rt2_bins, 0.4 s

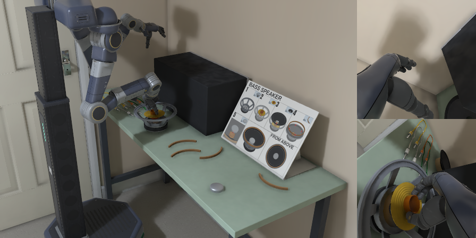R 346 -89 91, 36 -1 -93, 1 100 0, 35, tips 16 22 124, 24 72 125, 6 72 125, -10 43 57, -22 42 52. L 537 239 341, 37 33 -87, -92 -4 -40, 96, tips 15 12 123, 21 -106 124, 4 -106 125, -13 -107 122, -28 -104 102. Base. Camera -491 -1724 930, 46 77 -44, 86 -51 0

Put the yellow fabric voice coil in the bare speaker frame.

0 129 125 124 132 129 130 204 128 128 128 128 128 128 128 128 128 128 128 128 128 128 128 128 128 128 128 128 128 0 128 128 128 128 128 128 128 128 128 128 128 128 128 128 128 128 128 128
